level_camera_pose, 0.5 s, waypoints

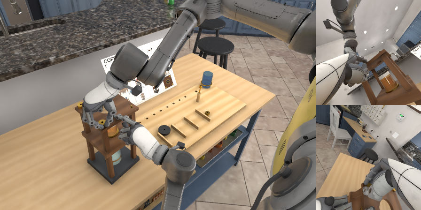R -165 515 502, 0 100 0, -95 0 -32, 7, tips 16 36 133, 23 54 131, 7 65 134, -11 43 69. L -107 584 523, -75 49 44, 43 87 -24, 0, tips 27 -85 102, 30 -119 131, 5 -44 70, -11 -40 63. Base. Camera 836, 2 65 76, 100 -2 0
R459629375500600500405500468007t500500500i500500500m500500500r500500500 L473646381425549544543587476000t500500500i500500500m500500500r500500500 B500500500

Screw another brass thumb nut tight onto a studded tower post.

R458629376500600500400500493000t505539482i498489496m498477490r500501494 L473647381425550544543586474000i501521505m500500499
